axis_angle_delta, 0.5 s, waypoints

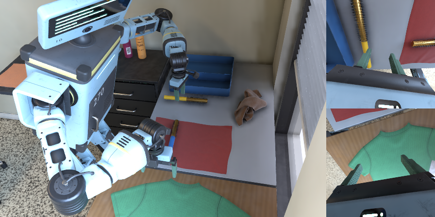R 397 -240 148, 1 0 -100, 100 1 1, 110. L 351 275 91, -1 0 -100, -23 -97 0, 52. Base. Camera 670 -860 1038, -26 71 -66, 96 27 -8

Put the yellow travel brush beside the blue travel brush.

right position: 0.0 0.0 0.0; rotation: -0.52 0.86 -0.02 0.1
left position: -0.4 5.4 0.2; rotation: 0.02 0.00 1.00 15.6
base: 0.0 0.0 0.0
